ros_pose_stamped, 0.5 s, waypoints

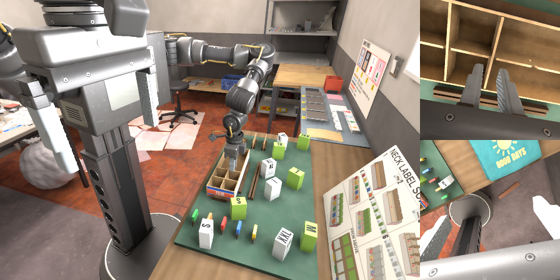R 520 -362 513, 0 0 -100, 0 -100 0, 110. L 434 168 84, 0 0 -100, -22 98 0, 20. Base. Camera 746 -505 648, -46 73 -51, 85 52 -1
right_pose: {position: {x: 0.5199, y: -0.3617, z: 0.5128}, orientation: {x: -1.000, y: 0.000, z: 0.000, w: 0.000}}
right_gripper: {position: 0.1100}
left_pose: {position: {x: 0.4336, y: 0.1676, z: 0.0845}, orientation: {x: 0.108, y: -0.994, z: 0.002, w: 0.001}}
left_gripper: {position: 0.0200}
base: {forward: 0.0000, left: 0.0000, turn_left: 0.000}

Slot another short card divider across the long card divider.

right_pose: {position: {x: 0.5197, y: -0.3618, z: 0.5128}, orientation: {x: -1.000, y: 0.000, z: 0.000, w: 0.000}}
left_pose: {position: {x: 0.4247, y: 0.2770, z: 0.0987}, orientation: {x: -0.192, y: -0.981, z: 0.001, w: 0.001}}
base: {forward: 0.0001, left: 0.0000, turn_left: 0.000}
